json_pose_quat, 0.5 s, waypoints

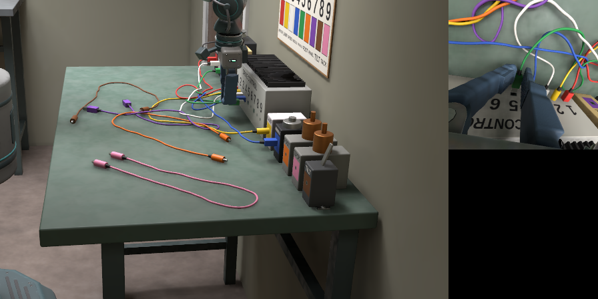R 656 -335 49, 7 11 -99, 29 95 12, 14. Base. Camera -40 -1741 520, 41 84 -36, 90 -43 4
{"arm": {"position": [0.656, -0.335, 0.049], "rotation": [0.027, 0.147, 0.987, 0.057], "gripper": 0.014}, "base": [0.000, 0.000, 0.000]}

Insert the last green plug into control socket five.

{"arm": {"position": [0.658, -0.335, 0.047], "rotation": [0.028, 0.148, 0.987, 0.057], "gripper": 0.000}}
